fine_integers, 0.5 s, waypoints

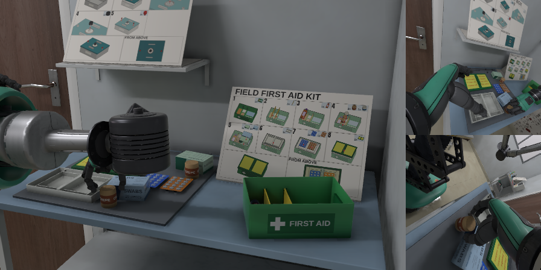R 340 -299 63, 25 4 -97, -16 99 0, 56, tips 15 11 124, 23 82 125, 6 82 125, -10 41 66, -21 39 60. L 439 34 289, -10 -83 -55, -98 17 -7, 96, tips 15 12 123, 21 -106 124, 4 -106 125, -13 -107 122, -28 -104 102. Base. Camera -598 -711 507, 94 16 -29, 16 -99 -1
34039,-29916,6348,-2313,28730,296,5557,1486,1137,12440,2341,8185,12504,588,8204,12544,-979,4057,6611,-2125,3916,5978,43852,3402,28931,14420,-17784,8524,9600,1504,1195,12310,2112,-10563,12425,399,-10616,12531,-1257,-10691,12154,-2813,-10437,10222,0,0,0

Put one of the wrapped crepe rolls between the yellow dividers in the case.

34039,-29916,5748,-2249,28752,300,5585,1482,1097,12444,2341,8261,12504,566,8274,12498,-996,4072,6537,-2142,3859,5994,43857,3414,28954,14412,-17788,8533,9600,1503,1195,12310,2112,-10563,12425,399,-10616,12531,-1257,-10691,12154,-2813,-10436,10223,-2,0,0
